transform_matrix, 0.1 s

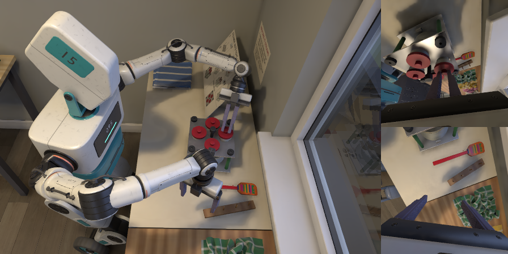R 518 -121 192, 0 0 -100, 97 -26 0, 110. L 558 224 195, -4 -64 -77, 100 -6 0, 18. Base. Camera 558 -571 1172, -12 61 -78, 97 25 5
right matrix: 0.261 0.965 0.002 0.518 0.965 -0.261 0.000 -0.121 0.001 0.002 -1.000 0.192; gripper: 0.110
left matrix: 0.046 0.998 -0.040 0.558 0.765 -0.061 -0.641 0.224 -0.643 -0.001 -0.766 0.195; gripper: 0.018
base: 0.000 0.000 0.000

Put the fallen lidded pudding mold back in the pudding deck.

right matrix: 0.261 0.965 0.002 0.518 0.965 -0.261 0.000 -0.121 0.000 0.002 -1.000 0.192
left matrix: 0.047 0.998 -0.040 0.558 0.765 -0.061 -0.641 0.224 -0.642 0.000 -0.766 0.184; gripper: 0.000
